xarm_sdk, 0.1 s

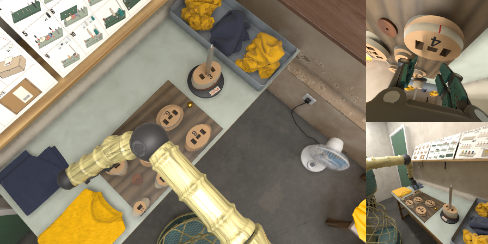R 687 146 130, 20 -64 -74, 96 28 1, 55. Base. Camera 375 -90 1452, 24 -11 -97, -43 -90 -1
arm.set_servo_cartesian([686.6, 146.4, 129.6, 179.2, 42.2, 106.0])
arm.set_gripper_position(417)
base.move(0.0, 0.0, 0.0)

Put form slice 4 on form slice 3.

arm.set_servo_cartesian([686.8, 145.2, 125.3, 179.2, 42.1, 106.0])
